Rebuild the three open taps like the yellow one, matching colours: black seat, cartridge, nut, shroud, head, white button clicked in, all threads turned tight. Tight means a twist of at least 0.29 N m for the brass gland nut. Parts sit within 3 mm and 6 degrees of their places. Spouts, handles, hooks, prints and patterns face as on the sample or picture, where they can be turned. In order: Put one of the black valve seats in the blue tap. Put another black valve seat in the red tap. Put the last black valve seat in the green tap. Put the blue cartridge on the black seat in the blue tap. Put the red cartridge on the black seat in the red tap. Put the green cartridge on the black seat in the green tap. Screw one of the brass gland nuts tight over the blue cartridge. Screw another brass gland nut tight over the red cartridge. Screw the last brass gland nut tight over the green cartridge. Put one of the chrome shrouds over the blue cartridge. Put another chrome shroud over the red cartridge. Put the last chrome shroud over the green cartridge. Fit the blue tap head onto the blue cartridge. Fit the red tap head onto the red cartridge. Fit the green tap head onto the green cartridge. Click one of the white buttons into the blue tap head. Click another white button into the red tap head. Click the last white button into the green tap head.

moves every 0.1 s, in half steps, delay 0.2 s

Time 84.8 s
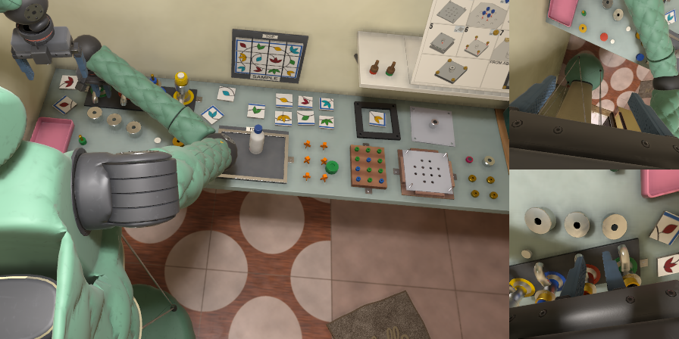C561 R396822489500600500400500509026e495793417 L405714427500600500600500509110e350559372

R451534409e478528465
R454532418
R462522436
R473518450
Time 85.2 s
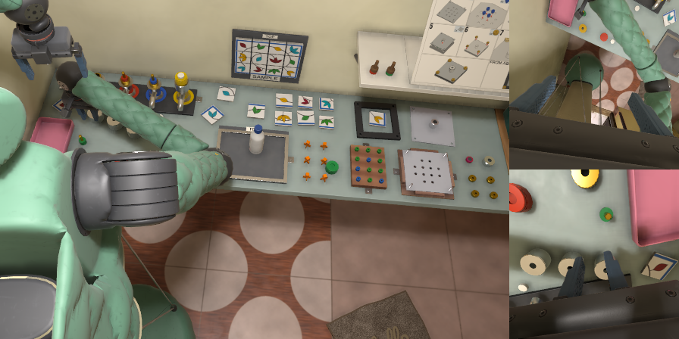C561 R385830469500600501400500509030e492799409 L405714427500600500600500509110e350559372

R484510468
R491504483
hold
hold
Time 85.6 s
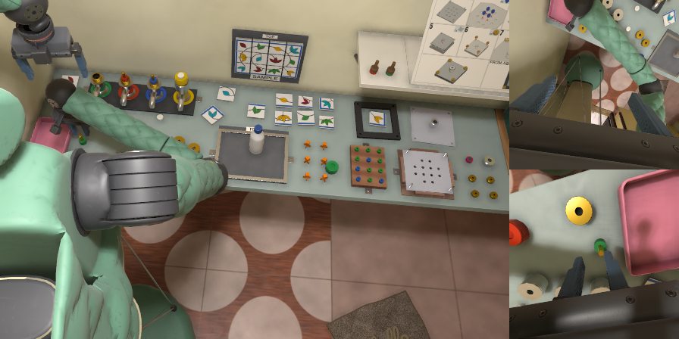C561 R381833462500600500400500509030e490802405 L405714427500600500600500509110e351559372

hold
R493496502
R489496506
R487498507
R489498506
